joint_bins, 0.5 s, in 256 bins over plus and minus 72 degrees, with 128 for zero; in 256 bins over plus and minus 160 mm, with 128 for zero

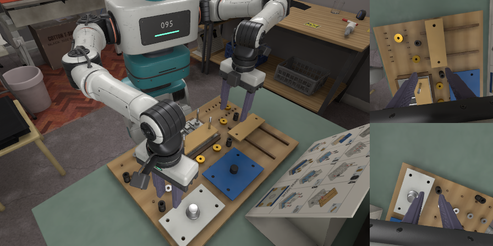R joints 95 20 -90 38 -89 95 -98, 638 -258 103, 0 0 -100, -91 -42 0, 38. L joints 106 20 -97 85 -75 89 -14, 489 66 133, 1 -1 -100, 98 21 1, 72. Torso joints 332. Base. Camera 890 -369 619, -62 38 -69, 51 86 1

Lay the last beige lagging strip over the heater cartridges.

128 128 128 128 128 128 128 75 120 145 123 136 119 121 118 143 128 128 128 128
